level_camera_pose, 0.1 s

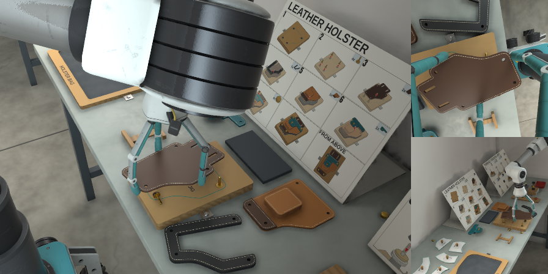R -79 632 638, -5 100 -5, -96 -3 26, 136, tips 0 -74 200, 62 36 200, -67 39 199. Base. Camera 704, 0 64 76, 100 0 0
R480658409495600495404497526136t500500500i500500500m500500500 B500500500

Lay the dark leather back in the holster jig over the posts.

R473657422496600496405498532121t500509501i490494501m515489502
